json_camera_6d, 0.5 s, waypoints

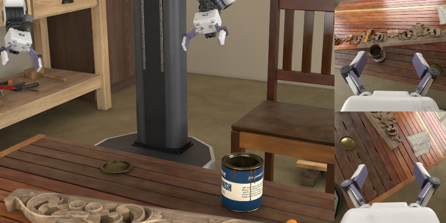R -447 -140 1728, 27 80 -53, -79 -13 -60, 96. L 101 -190 1596, -18 71 -68, -93 11 36, 96. Camera 708, -2 -95 -31
{"right": {"position": [-0.447, -0.140, 1.728], "rotation": [0.553, -0.580, -0.598, -0.788, -0.133, -0.601], "gripper": 0.096}, "left": {"position": [0.101, -0.190, 1.596], "rotation": [-0.332, -0.696, -0.636, -0.926, 0.112, 0.361], "gripper": 0.096}}

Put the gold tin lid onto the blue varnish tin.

{"right": {"position": [-0.448, -0.139, 1.728], "rotation": [0.552, -0.581, -0.598, -0.789, -0.133, -0.600], "gripper": 0.096}, "left": {"position": [0.049, -0.161, 1.612], "rotation": [-0.837, -0.467, -0.285, -0.466, 0.334, 0.819], "gripper": 0.096}}
